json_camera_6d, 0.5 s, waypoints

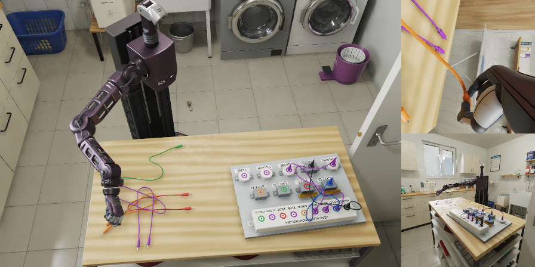R -352 350 1410, -47 86 21, 73 51 -46, 2, tips 15 28 90, 15 48 92, 6 37 55, -8 33 49, -18 33 44. Base. Camera 1427, -3 -61 -79
{"arm": {"position": [-0.352, 0.350, 1.410], "rotation": [0.505, 0.064, 0.861, 0.725, 0.509, -0.464], "gripper": 0.002, "thumb": [0.015, 0.028, 0.090], "index": [0.015, 0.048, 0.092], "middle": [0.006, 0.037, 0.055], "ring": [-0.008, 0.033, 0.049], "little": [-0.018, 0.033, 0.044]}, "base": [0.000, 0.000, 0.000]}

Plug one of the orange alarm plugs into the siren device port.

{"arm": {"position": [-0.336, 0.260, 1.334], "rotation": [0.491, 0.167, 0.855, 0.754, 0.411, -0.513], "gripper": 0.000, "thumb": [0.016, 0.037, 0.086], "index": [0.017, 0.040, 0.087], "middle": [0.006, 0.038, 0.053], "ring": [-0.008, 0.035, 0.047], "little": [-0.018, 0.034, 0.043]}, "base": [0.000, 0.000, 0.000]}
